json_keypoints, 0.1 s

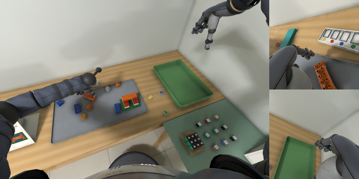R 532 -299 433, 0 0 -100, 100 0 0, 96, tips 15 -12 123, 21 106 124, 4 106 125, -13 107 122, -28 104 102. L 558 283 63, 0 0 -100, -47 -88 0, 96, tips 15 12 123, 24 -106 124, 6 -106 125, -10 -40 66, -21 -39 59. Camera 123 -5 665, 59 -4 -81, -7 -100 0
{"right": {"points": [532.4, -299.4, 553.0, 474.4, -299.4, 433.1, 590.4, -299.3, 433.0], "thumb": [14.9, -12.0, 123.1], "index": [21.1, 105.6, 124.2], "middle": [3.9, 106.3, 125.3], "ring": [-12.5, 106.7, 121.6], "little": [-28.2, 104.3, 102.2]}, "left": {"points": [558.2, 282.6, 183.2, 531.0, 231.6, 63.1, 585.4, 334.1, 63.3], "thumb": [15.1, 12.1, 122.9], "index": [23.8, -105.5, 124.4], "middle": [6.4, -106.4, 125.4], "ring": [-9.8, -40.2, 65.7], "little": [-21.2, -38.8, 59.2]}}

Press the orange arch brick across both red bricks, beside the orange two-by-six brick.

{"right": {"points": [532.5, -299.3, 552.9, 474.4, -299.2, 433.0, 590.4, -299.3, 432.9]}, "left": {"points": [557.4, 282.5, 182.9, 530.3, 231.9, 62.7, 584.6, 333.9, 63.1], "thumb": [14.6, 12.1, 123.0], "index": [23.8, -105.7, 124.6], "middle": [6.3, -105.9, 125.3], "ring": [-9.9, -40.2, 65.9], "little": [-20.8, -38.9, 58.7]}}
